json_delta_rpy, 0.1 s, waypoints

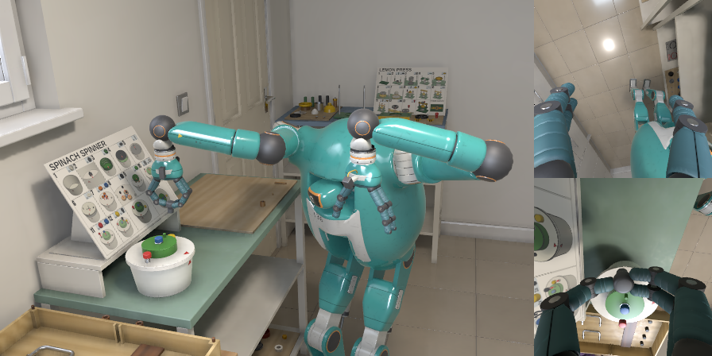R 528 -297 189, 0 -2 -100, -52 86 -2, 17, tips 0 -19 129, 12 16 130, -12 15 131. L 390 260 234, 0 0 -100, 0 -100 0, 126, tips 0 75 145, 12 -74 147, -12 -74 147. Base. Camera 1445 889 775, -71 -62 -33, -65 76 -5

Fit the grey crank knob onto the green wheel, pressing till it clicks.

{"right": {"position": {"x": 61.6, "y": 42.9, "z": -8.6}, "rotation": {"roll": 0.7, "pitch": -0.9, "yaw": 0.0}, "grip": 0.02, "thumb": {"thumb_x": 0.0, "thumb_y": 5.0, "thumb_z": -2.5}, "index": {"index_x": 0.0, "index_y": -5.6, "index_z": -2.4}, "middle": {"middle_x": 0.0, "middle_y": -5.6, "middle_z": -2.4}}, "left": {"position": {"x": 0.0, "y": 0.0, "z": -0.1}}, "base": {"forward": -0.2, "left": 0.3, "turn_left": 0.0}}
